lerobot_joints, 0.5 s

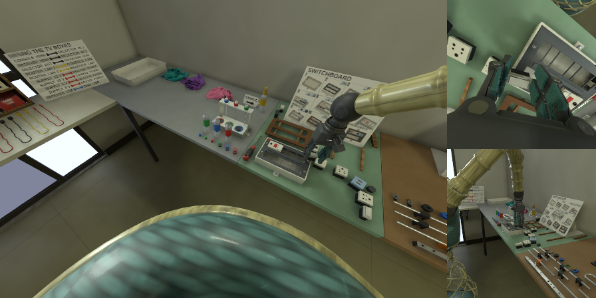R joints 144 31 23 124 -58 -47 52, 598 -220 100, -2 -2 -100, -1 100 -2, 43. Torso joints 578. Base. Camera 123 23 601, 60 20 -77, 31 -95 0
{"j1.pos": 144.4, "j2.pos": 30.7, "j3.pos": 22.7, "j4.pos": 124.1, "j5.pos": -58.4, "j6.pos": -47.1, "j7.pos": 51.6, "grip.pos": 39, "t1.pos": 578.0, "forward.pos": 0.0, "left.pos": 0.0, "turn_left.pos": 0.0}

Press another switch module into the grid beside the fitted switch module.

{"j1.pos": 136.5, "j2.pos": 31.1, "j3.pos": 36.3, "j4.pos": 120.1, "j5.pos": -63.8, "j6.pos": -55.5, "j7.pos": 5.8, "grip.pos": 30, "t1.pos": 578.4, "forward.pos": 0.0, "left.pos": 0.0, "turn_left.pos": 0.0}
